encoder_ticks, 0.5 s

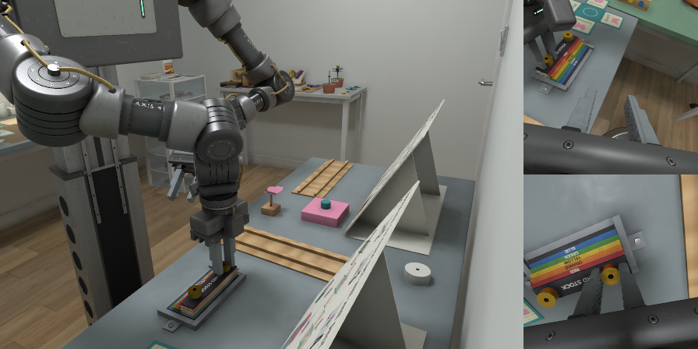R joints 58 -1 -88 63 -76 -29 143, 474 -11 50, 0 0 -100, -11 99 0, 22. L joints 15 39 -80 125 3 -37 -153, 299 22 132, 37 -73 -58, -89 -46 0, 38. Torso joints 884. Base. Camera 990 -407 487, -66 65 -37, 71 70 -3
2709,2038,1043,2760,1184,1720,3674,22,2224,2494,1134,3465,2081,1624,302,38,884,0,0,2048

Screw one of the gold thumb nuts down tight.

2718,2038,1022,2764,1194,1736,3615,32,2224,2494,1134,3464,2081,1625,301,38,885,0,0,2048
